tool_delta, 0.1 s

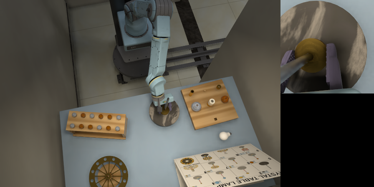R 89 1136 321, 16 81 -57, -96 -1 -28, 50. Base. Camera 1947, -2 94 35, 100 2 0

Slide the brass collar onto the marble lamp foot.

R494494495501499499491 B500500500
